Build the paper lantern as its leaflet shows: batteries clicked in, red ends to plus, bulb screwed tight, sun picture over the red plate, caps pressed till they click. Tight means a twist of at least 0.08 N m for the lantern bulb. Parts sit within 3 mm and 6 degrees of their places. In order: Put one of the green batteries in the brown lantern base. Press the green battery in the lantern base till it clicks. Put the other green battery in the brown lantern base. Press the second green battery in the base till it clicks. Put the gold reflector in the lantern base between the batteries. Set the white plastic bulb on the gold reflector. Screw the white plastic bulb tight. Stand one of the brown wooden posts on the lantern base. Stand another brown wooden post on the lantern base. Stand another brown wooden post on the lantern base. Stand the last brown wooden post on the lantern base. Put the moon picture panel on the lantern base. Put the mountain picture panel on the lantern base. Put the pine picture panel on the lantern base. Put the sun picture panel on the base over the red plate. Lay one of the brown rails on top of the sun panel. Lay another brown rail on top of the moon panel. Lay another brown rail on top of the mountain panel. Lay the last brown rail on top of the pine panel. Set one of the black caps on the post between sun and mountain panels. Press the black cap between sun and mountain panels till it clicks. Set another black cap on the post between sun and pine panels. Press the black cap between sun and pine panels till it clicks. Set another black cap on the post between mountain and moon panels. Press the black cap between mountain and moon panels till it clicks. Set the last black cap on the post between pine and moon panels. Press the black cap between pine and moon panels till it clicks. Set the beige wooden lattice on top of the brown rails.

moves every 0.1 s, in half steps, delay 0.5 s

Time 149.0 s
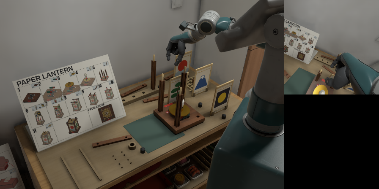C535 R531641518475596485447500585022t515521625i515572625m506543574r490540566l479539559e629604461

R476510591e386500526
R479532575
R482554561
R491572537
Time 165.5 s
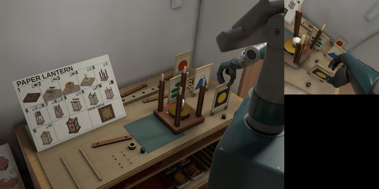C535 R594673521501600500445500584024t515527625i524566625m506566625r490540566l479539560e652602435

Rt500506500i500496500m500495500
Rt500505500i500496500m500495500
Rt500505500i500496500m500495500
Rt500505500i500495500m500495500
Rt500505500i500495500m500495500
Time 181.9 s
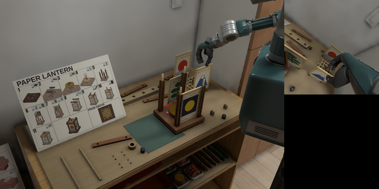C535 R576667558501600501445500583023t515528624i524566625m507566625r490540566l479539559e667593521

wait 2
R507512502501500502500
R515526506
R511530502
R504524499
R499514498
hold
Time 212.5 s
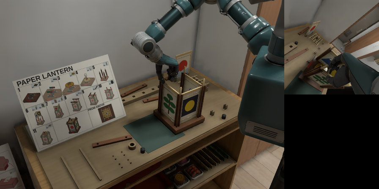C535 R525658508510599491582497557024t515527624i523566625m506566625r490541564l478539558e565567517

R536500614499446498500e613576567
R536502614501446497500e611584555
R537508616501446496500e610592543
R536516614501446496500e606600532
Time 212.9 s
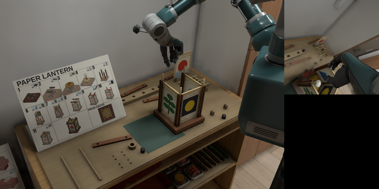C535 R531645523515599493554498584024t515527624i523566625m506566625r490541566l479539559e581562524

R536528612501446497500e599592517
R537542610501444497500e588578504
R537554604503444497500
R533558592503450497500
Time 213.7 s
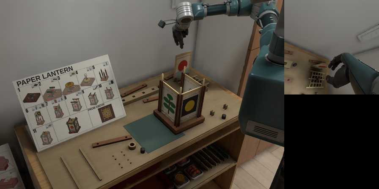C535 R547651574523597506475500597024t515527624i523566625m506566625r490541566l479539559e626595541

hold
R501502497
hold
hold
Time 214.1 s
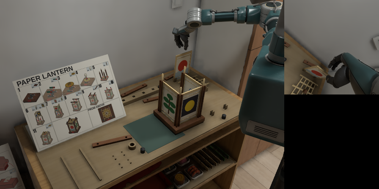C535 R554663592523596514446500584024t515527624i523566625m506566625r490541566l479539559e635602540

hold
R504514499501500502500
R507526502503500503500
R509528503505500503500
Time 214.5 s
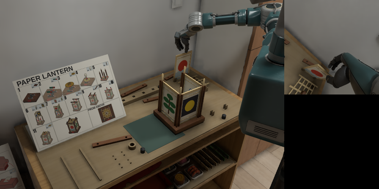C535 R555667594522596515445499583024t515527624i523566625m506566625r490541566l479539559e636604540

R507522502505500503500
R504512499
hold
hold
hold
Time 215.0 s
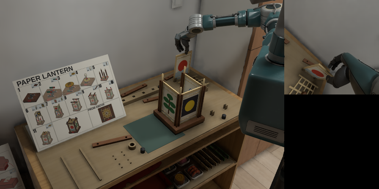C535 R556671594521596516445498583024t515527624i523566625m506566625r490541566l479539559e636604540

Rt500505500i500495500m500495500
hold
Ri500494500m500495500
Rt500504500i500494500m500495500
Rt500504500i500494500m500495500
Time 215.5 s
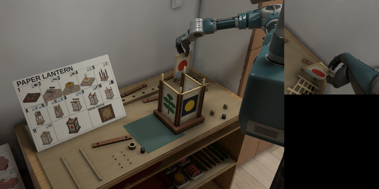C535 R556674595520596518445496583024t515527624i523566625m506566625r490541566l479539559e637605540

Rt500504500i500494500m500495500
Rt500504500i500494500m500494500
Rt500504500i500495500m500494500
Rt500502499i500497499m500499499
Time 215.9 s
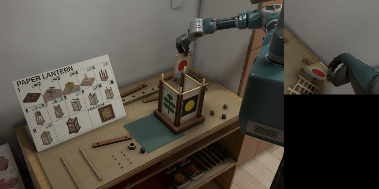C535 R556674595520596518445496583013t515532624i524560626m506561626r490541566l479539559e637605540

Rt501508497i499496498m500498498r500500499l500500499
Rt501513495i498494497m500496497r500500497l500500497
Rt502516494i498495497m500495497
R501484497r500500497l501501497
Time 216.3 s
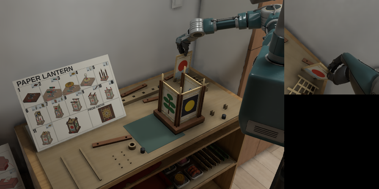C535 R556674595520596518445496583003t515536625i524554626m506554626r490541566l479539559e637605540

R501460496500498500500i499496497r500500497
R501430489500484500500t502514495m499497498l501501498
R499408479500460500500i499494496r500500497l500500498
R495406468500444500500
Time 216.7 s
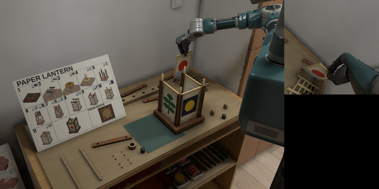C535 R556674595520596518445496583001t515536624i523551626m506552624r490541564l479539557e637605540

R490418457500436500500t501512496m500495498r500501497l500500498
R483436449500434500500
R478448442500434500500
R475456439500434500500i498493498m499494497r499501498l500501499
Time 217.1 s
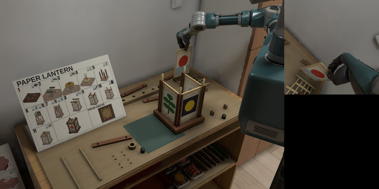C535 R556663594519596520438496578000t515538623i524553625m506553624r490541561l479540555e640605539

R476460436500434500500
R476460436500434500500
R476460436498434501500
R475460439498432501500
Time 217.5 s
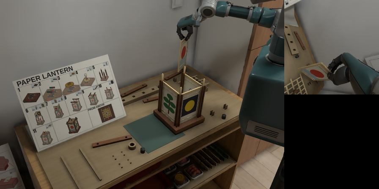C535 R553647585508596526409496542000t515538623i524553625m506553625r490541557l479540552e648608535

R475460439500432500500
R475462437499434498500
R475462437497434499500
R475462439497434499500e450464515
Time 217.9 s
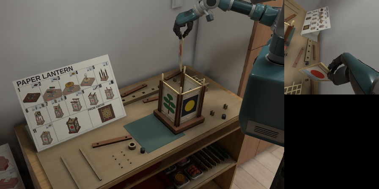C535 R547638572494596527400496494000t515538624i524553626m506553624r490542556l478541551e649608535

R475462439500434500500e448460513
R473460439500434500500e441460512
R473462439499434498500e434464510
R474460441500434500500e430466507
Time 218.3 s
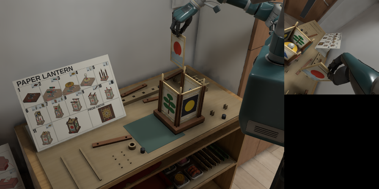C535 R541630559482596521416496447000t515538624i524553626m506553624r490542556l478541551e643604537

R473462439498434501500e427468503
R476462441499436498500e420466500
R478462442499436498500e418468496
R490466444500434500500e428474493
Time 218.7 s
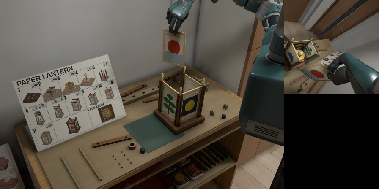C535 R535622546474596510451496413000t515538624i524553626m506553624r490542556l478541551e632596540

R504474450500434500500e442482492
R523484461500440500500e466492494
R538496470500448500500e487498498
R540512480499464498500
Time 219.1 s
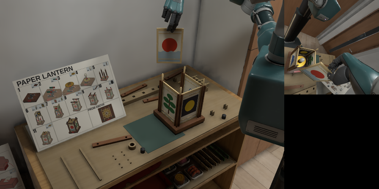C535 R529613533473596497498496400000t515538624i524553626m506553624r490542556l478541551e616588541

R524526490499482498500
R507528496
hold
R501502496502500499500
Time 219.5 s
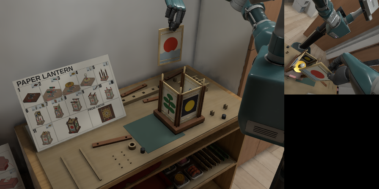C535 R531609523477596484544496410000t515538624i524553626m506553624r490542556l478541551e604584540

hold
hold
R504504501495500504500
R508508504492500507500
